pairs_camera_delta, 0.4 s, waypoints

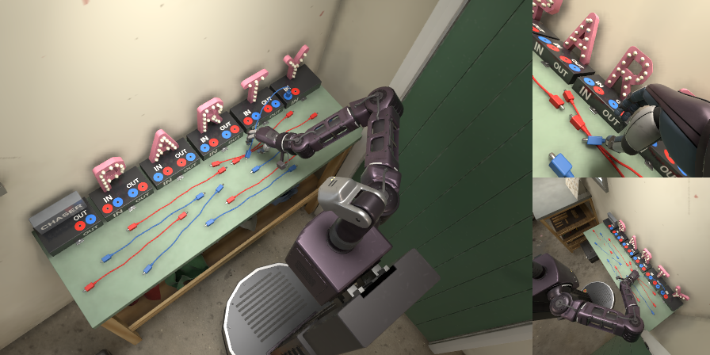R -38 -104 1535, -43 28 86, -71 -69 -12, 30, tips 12 18 104, 20 61 105, 5 61 105, -8 34 56, -18 33 50. Base. Camera 2285, 11 -41 -90

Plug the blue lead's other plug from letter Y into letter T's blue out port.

position x=-10 y=-6 z=+14 rotation rx=-14.7 ry=+10.8 rz=+3.9 grip=+1 thumb thumb_x=+0 thumb_y=+0 thumb_z=+0 little little_x=+0 little_y=+1 little_z=+0 | base forward=+0 left=+0 turn_left=+0.0
